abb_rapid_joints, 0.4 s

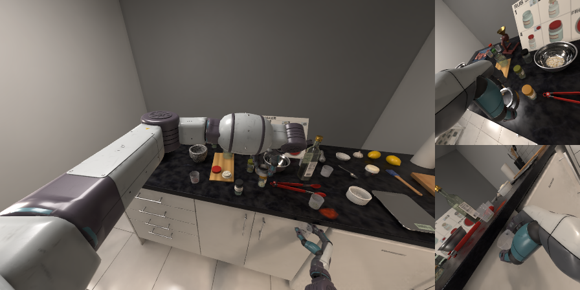R joints 1 17 -12 103 -49 -22 148, 654 -217 845, 82 53 -21, 54 -84 0, 46, tips 21 24 153, 30 90 155, 6 91 155. L joints 99 22 -94 94 55 -103 114, 740 22 1093, -1 1 -100, -71 -70 0, 61, tips 21 -15 153, 30 -95 155, 6 -98 155. Torso joints 551. Base. Camera 135 33 1555, 80 31 -51, 37 -93 0
T_ROB_R: MoveAbsJ [1.3,17.0,-11.9,103.3,-49.2,-21.9,148.1], vmax, fine, tool0;
T_ROB_R: g_MoveTo 46.2;
T_ROB_R: Set_thumb [21.4,24.0,153.1];
T_ROB_R: Set_index [29.8,90.2,154.8];
T_ROB_R: Set_middle [5.9,91.0,154.6];
T_ROB_L: MoveAbsJ [99.2,22.5,-93.5,94.3,55.1,-102.8,113.9], vmax, fine, tool0;
T_ROB_L: g_MoveTo 61.3;
T_ROB_L: Set_thumb [20.7,-14.8,153.3];
T_ROB_L: Set_index [30.5,-95.1,154.8];
T_ROB_L: Set_middle [5.6,-98.0,154.7];
Set_torso [551.1];
Set_base [0.0,0.0,0.0];

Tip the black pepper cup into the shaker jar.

T_ROB_R: MoveAbsJ [1.3,17.0,-11.8,103.1,-49.3,-21.8,148.1], vmax, fine, tool0;
T_ROB_R: g_MoveTo 42.6;
T_ROB_R: Set_thumb [21.5,26.4,152.9];
T_ROB_R: Set_index [29.8,89.3,154.7];
T_ROB_R: Set_middle [5.9,90.2,154.5];
T_ROB_L: MoveAbsJ [99.4,28.5,-93.8,87.8,53.9,-98.0,107.7], vmax, fine, tool0;
T_ROB_L: g_MoveTo 46.4;
T_ROB_L: Set_thumb [23.7,-50.9,146.3];
T_ROB_L: Set_index [29.9,-73.9,150.8];
T_ROB_L: Set_middle [6.2,-83.3,151.0];
Set_torso [552.0];
